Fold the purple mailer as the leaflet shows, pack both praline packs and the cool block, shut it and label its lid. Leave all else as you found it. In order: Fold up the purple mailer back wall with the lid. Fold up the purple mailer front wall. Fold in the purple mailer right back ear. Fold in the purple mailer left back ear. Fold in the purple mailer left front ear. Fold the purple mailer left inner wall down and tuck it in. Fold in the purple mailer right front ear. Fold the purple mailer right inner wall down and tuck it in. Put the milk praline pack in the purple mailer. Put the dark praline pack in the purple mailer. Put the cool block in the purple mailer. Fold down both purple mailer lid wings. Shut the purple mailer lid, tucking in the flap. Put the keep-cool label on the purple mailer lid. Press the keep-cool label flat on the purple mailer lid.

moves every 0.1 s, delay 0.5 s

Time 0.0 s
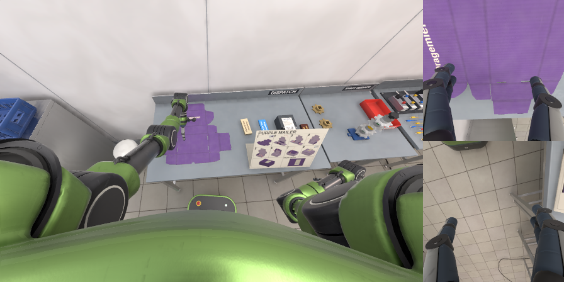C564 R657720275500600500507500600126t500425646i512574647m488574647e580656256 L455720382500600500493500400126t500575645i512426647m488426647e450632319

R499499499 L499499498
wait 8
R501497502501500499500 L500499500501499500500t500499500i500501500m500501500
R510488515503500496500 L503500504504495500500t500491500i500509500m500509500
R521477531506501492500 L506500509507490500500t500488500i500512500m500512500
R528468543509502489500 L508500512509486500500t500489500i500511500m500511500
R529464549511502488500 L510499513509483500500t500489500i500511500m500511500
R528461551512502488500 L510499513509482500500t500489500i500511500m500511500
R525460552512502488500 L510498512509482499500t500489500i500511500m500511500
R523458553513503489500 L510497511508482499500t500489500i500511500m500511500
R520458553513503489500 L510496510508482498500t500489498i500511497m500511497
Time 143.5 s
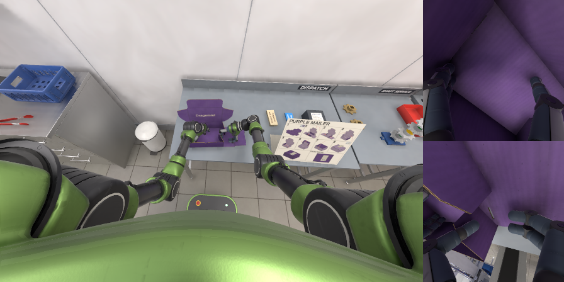C564 R526727366458589484590538478044t500469629i512530631m488530631e559647293 L482730373492599507576501565126t500575645i512426647m488426646e451657276

R504500502518486501500
R505500502518486501500
R505500501518486501500 Lt500494503
R505499502517486500500
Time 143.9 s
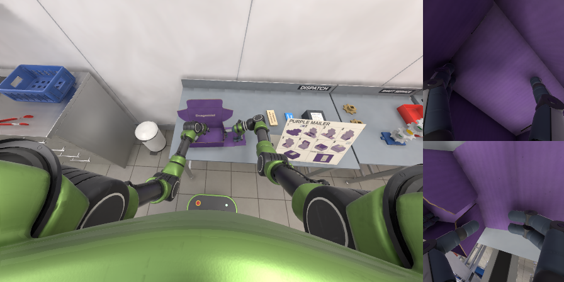C564 R534727367458590489591540487045t500469629i512530631m488530631e562646294 L482730373492599507576501565126t500575645i512426647m488425646e451657276

R505500502517486500500 Lm500518506
R511498504513491497500
R524496508505499492500
R535493512498508488500
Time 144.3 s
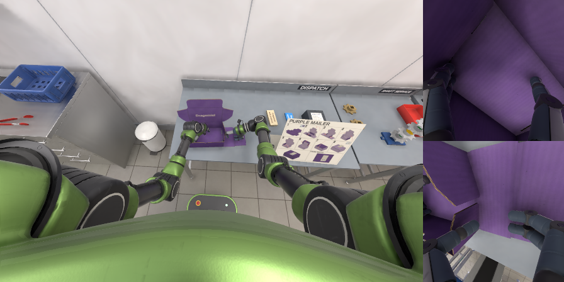C564 R535727368459591501591541510044t500469630i512530631m488530631e562647292 L482730373492599507576501565126t500575645i512426647m488425646e451657276

R542491514493514485500 Li500499499
R543493514493517485500 Lt500494502m500519505
R541497513493517486500
R532501509495514489500
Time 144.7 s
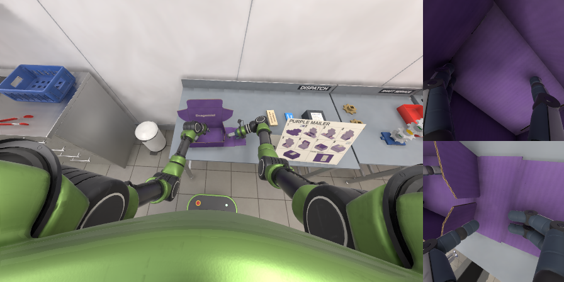C564 R538727369459591511589536529044t500469630i512530631m488530631e563648291 L482730373492599508576501565126t500575646i512426647m488426647e451657276

R520502505497509493500
hold
Li500499500
hold
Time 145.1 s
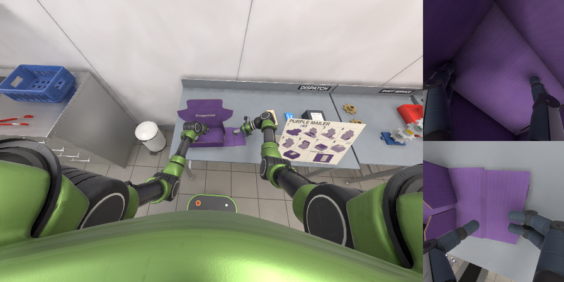C564 R552725374475596510596523514044t500469630i512530631m488530631e565648290 L482730373492599508576501565126t500575646i512426646m488426647e451657276

hold
R497505499
R495510498499499500500
R494516498496499500500
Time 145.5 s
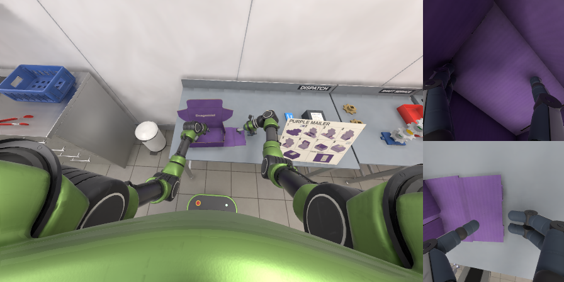C564 R559725375484598509599516503044t500469630i512530631m488530631e566648291 L482730373492599508576501565126t500575645i512426646m488426646e451657276

R494519499493500499500
R495520500493500499500
R496517500494500499500 Li500499500
R497511499
R497506499
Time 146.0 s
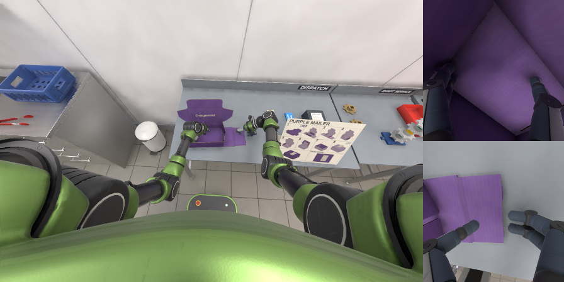C564 R558727375484598509599516503044t500469630i512530631m488530631e566648291 L482730373492599508576501565126t500575645i512426646m488426647e451657276

R491503498m500501500
R485502498
R485502498m500501501
hold
